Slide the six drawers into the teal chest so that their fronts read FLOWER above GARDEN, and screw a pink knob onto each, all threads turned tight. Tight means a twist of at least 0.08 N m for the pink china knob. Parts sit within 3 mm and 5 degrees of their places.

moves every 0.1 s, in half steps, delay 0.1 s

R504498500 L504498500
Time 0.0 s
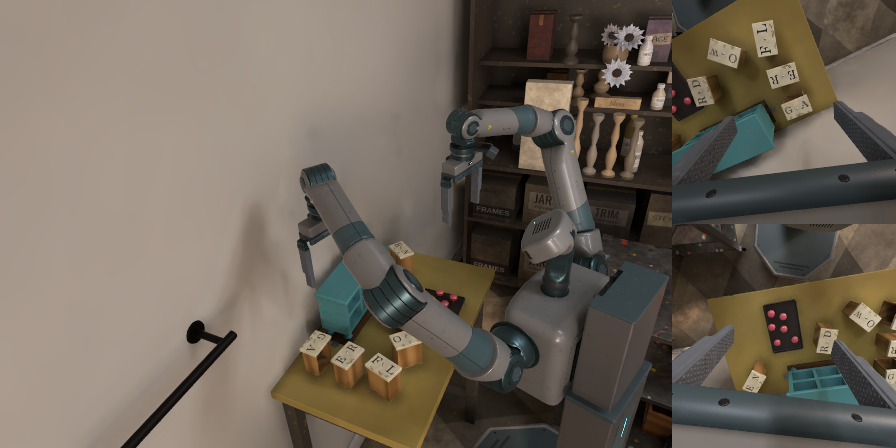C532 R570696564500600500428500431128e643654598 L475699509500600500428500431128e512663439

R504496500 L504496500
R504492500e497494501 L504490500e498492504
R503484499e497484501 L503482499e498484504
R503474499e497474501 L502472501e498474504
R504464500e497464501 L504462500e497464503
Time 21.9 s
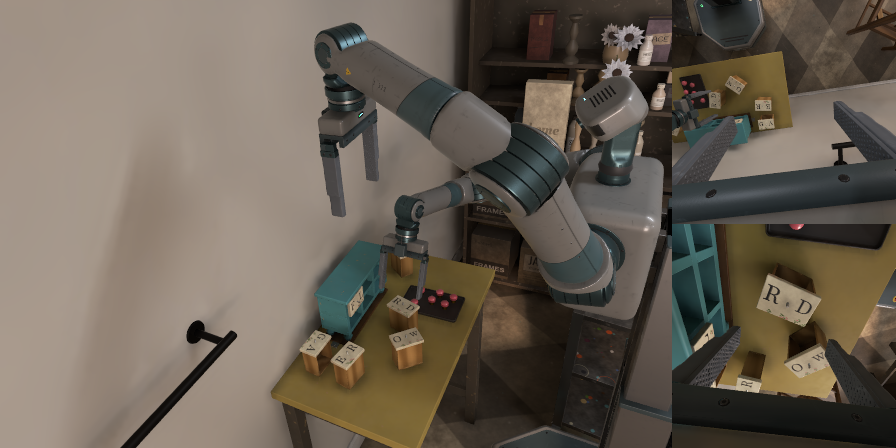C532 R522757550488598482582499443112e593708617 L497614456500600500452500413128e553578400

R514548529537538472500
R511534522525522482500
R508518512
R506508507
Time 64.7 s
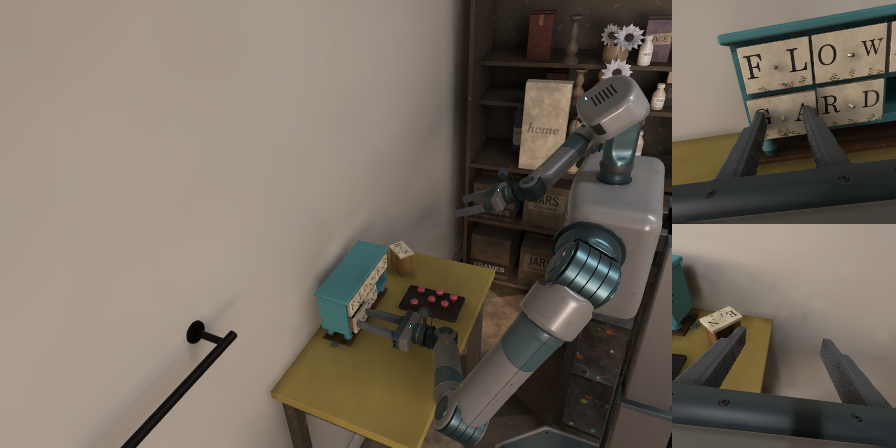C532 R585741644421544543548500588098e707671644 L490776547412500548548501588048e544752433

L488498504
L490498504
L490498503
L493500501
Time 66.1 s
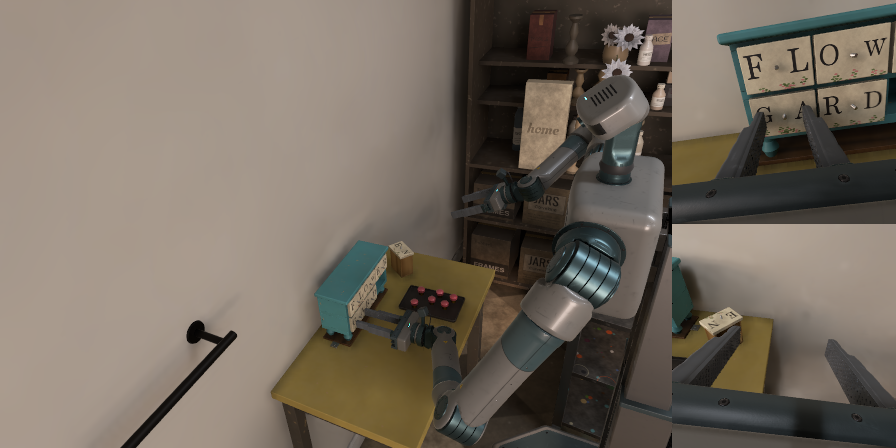C532 R580744645422547542553511584112e704676645 L493775544412503548548501588048e545752430

R377558521421540513500 L530472404486498475500e485472410
R371552508413550512500 L508462385484498470500e468450392
R376544491410556509500 L489456368484498465500e459430379
R389534476412560503500 L476448358484496465500e454412373
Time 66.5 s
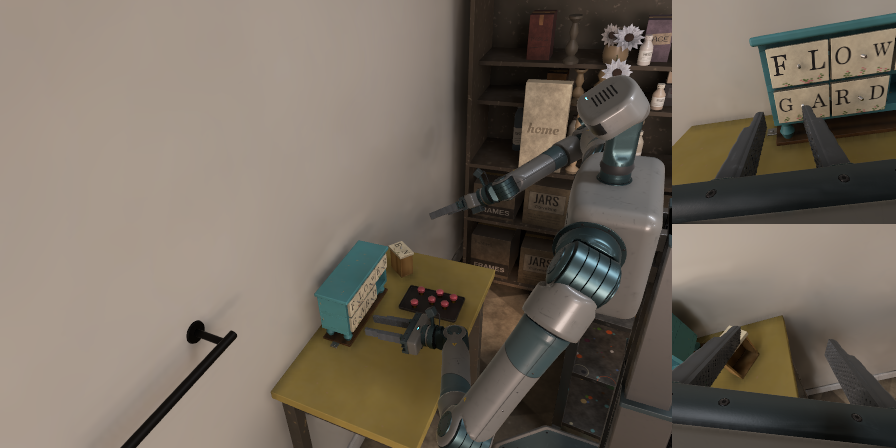C532 R563752649427557538566544560112e689695646 L496771530413518546547500588048e541746413

R402524464415564498500 L469446353485498468500e455396372
R416518457417566492500 L467444353487498473500
R425514452418570488500 L467444353489500478500
R434512449422572483500 L467442353493500486500
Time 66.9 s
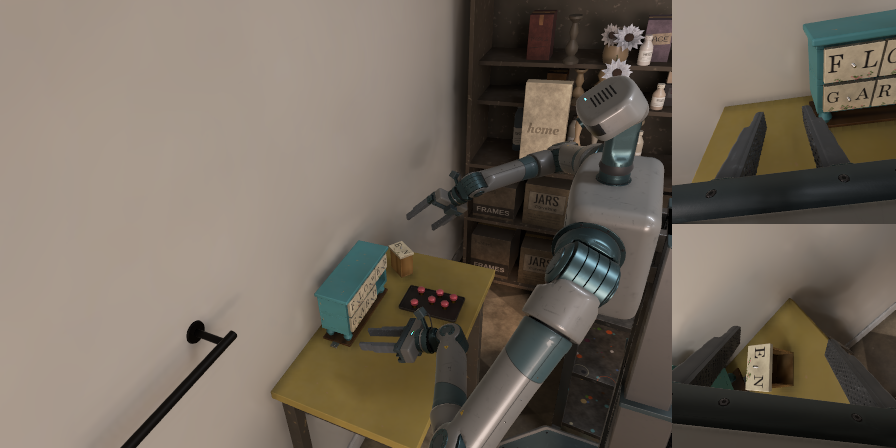C532 R547757645440574530579561507112e667707645 L490763507417536543546500589048e535729392

R441510448426576481500 L469440353495500491500
R449508449430578476500 L473438355497502497500
R458510450434578471500 L477436356499502497500
R464512455439578469500 L479436360499504497500
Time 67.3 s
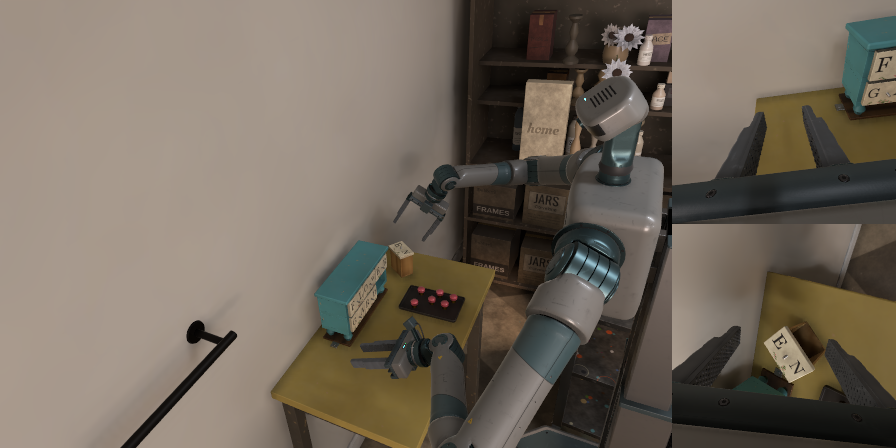C532 R536759636462591514573539445112e645713641 L485753481420542543547500588048e536705370

R471514460446574467500 L483438368
R478518469455566468500 L488442387498502499500
R487518479466554473500 L493452406498502499500
R494516489476538479500 L497464434
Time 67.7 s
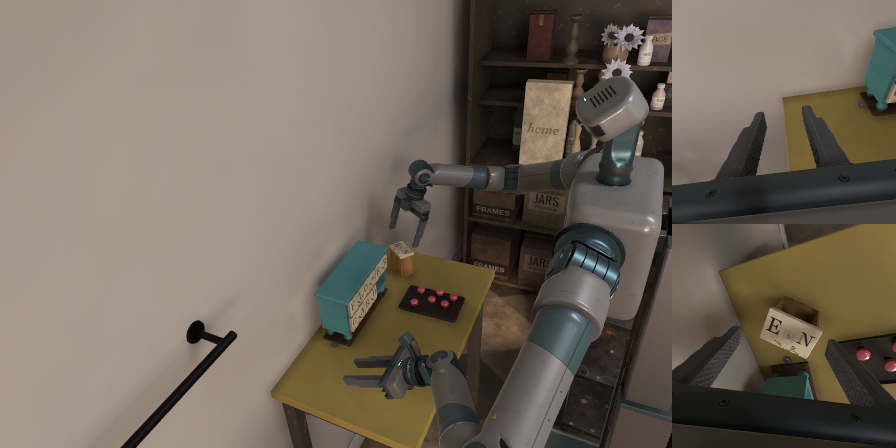C532 R532762631479598500553511416112e628715635 L482745463421543544548500588048e543680355

R498510495486524488500 L499476454
R501506498494514493500 L502486475
hold
R502500501
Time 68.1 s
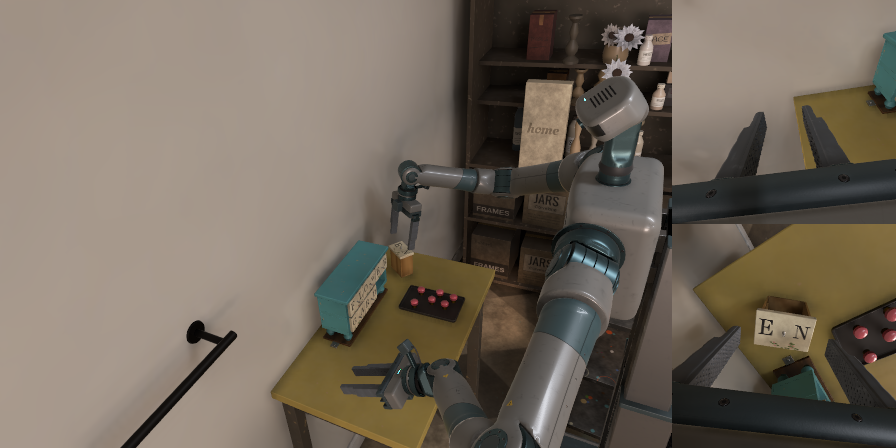C532 R531764630486599494540500408112e624716633 L481741456421543544549500587048e545671352

hold
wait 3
R504498502
R505498504 L503496503
hold
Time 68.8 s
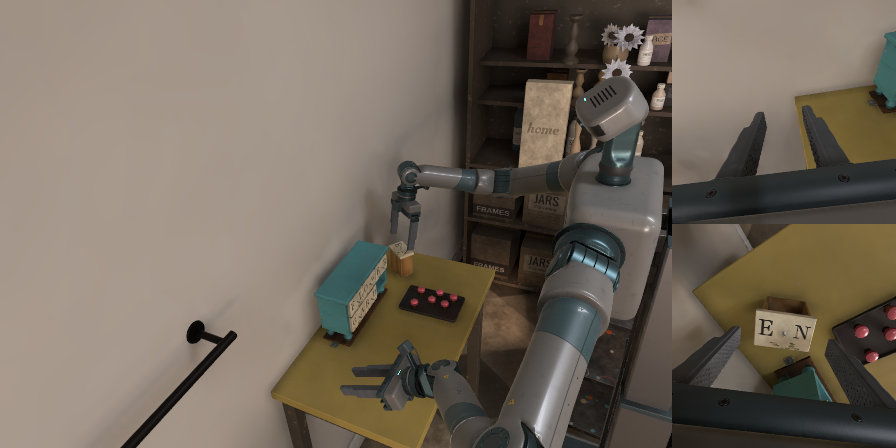C532 R531764630486599494540500408112e624716633 L481741456421543544549500587048e545671352

hold
L504498502
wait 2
R501516498
R499534497
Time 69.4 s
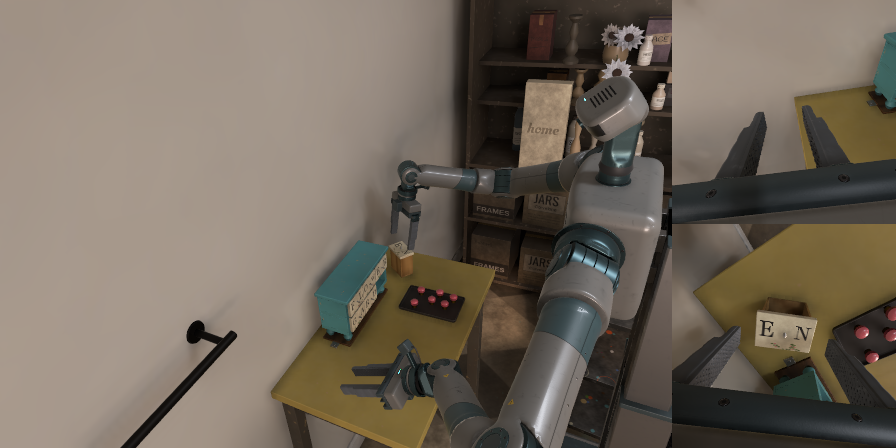C532 R531764631486599494540500408112e624716633 L481741456421543544549500587048e545671352

R496546494
R495548496
R497536497
R498524499
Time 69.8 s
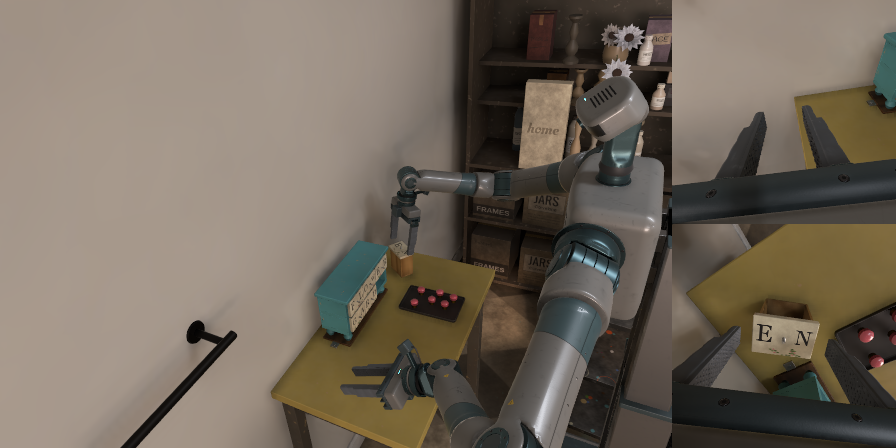C532 R530772630486599494540500408112e624719631 L481741456421543544549500587048e545671352

hold
R503504499499500502460
R503500499499500502460
R503500499500500500460
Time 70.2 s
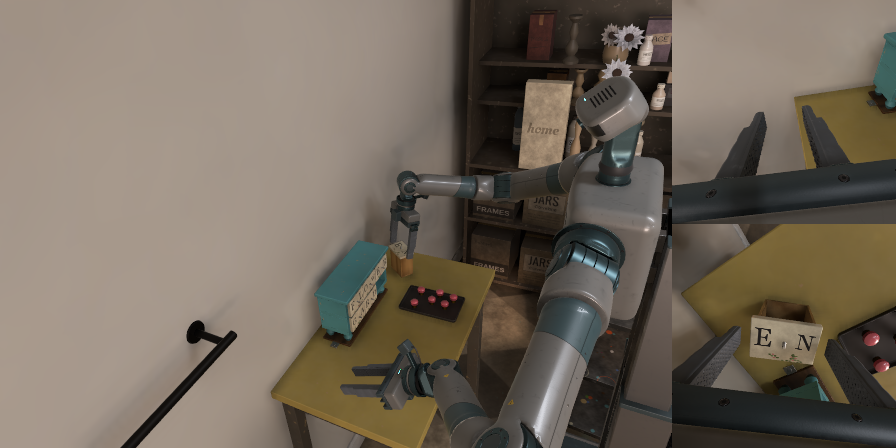C532 R530773630486599494540500408087e624719631 L481741456421543544549500587048e545671352

R502498501500500500490
R502498501500498500490
R502494501501496503490
R504488500504492506500
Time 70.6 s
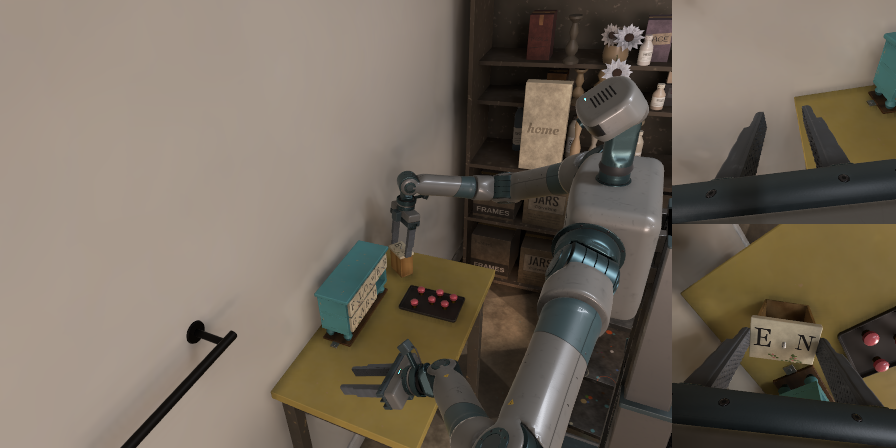C532 R530773630486599494540500408087e624719631 L481741456421543544549500587048e545671352

R510480496509482515500
R519478490518468525500
R530482484531452536500
R539488473541438547500
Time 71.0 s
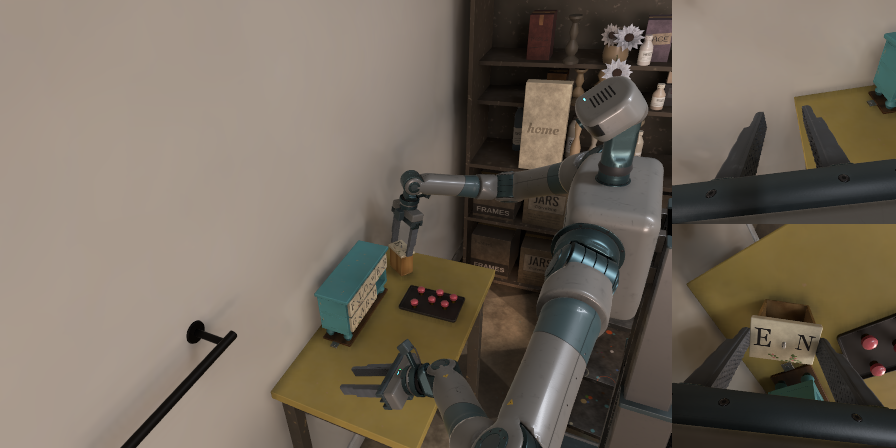C532 R531771629478597499550510414087e633720634 L481741456421543544549500587048e545671352

R546496462551432551500
R548498452557430551500
R544500445563432547500
R540500439568434545500
